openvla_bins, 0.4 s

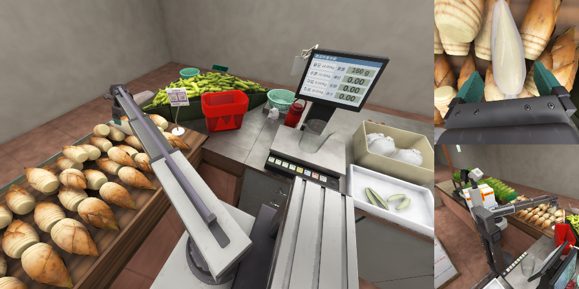R -564 -163 981, -29 63 72, 20 -70 69, 94. Base. Head -62 46. Camera 744, 0 -70 -71

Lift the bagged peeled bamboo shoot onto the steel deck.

128 148 148 128 128 128 255 128 128 128 128 128
